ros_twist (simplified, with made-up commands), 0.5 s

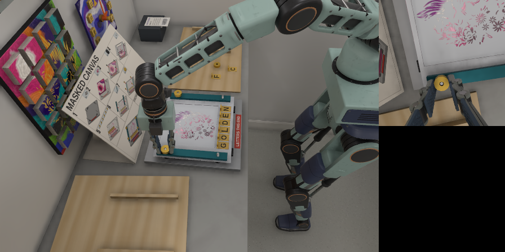R 615 262 74, -1 1 -100, -99 -11 1, 27. Base. Camera 429 731 799, 13 -61 -78, -99 -13 -6

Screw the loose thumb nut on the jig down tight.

twist: {linear: {x: 0.000, y: 0.000, z: 0.000}, angular: {x: -0.01, y: 0.01, z: -0.03}}
gripper: {position: 0.038}
cmd_vel: {linear: {x: 0.000, y: 0.000}, angular: {z: 0.000}}
